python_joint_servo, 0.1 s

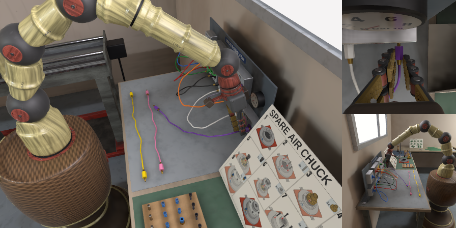R joints 25 21 31 73 0 40 -14, 680 -303 858, 22 -11 -97, -18 -98 7, 13. Torso joints 89. Base. Camera 256 -801 1506, 24 71 -66, 91 -40 -9
arm.servo_j([0.435, 0.374, 0.534, 1.276, -0.008, 0.705, -0.253])
arm.gripper.move(0.013)
torso.move(0.089)
base.move(0.000, 0.000, 0.000)

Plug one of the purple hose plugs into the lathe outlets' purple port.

arm.servo_j([0.449, 0.389, 0.526, 1.253, 0.057, 0.697, -0.308])
arm.gripper.move(0.000)
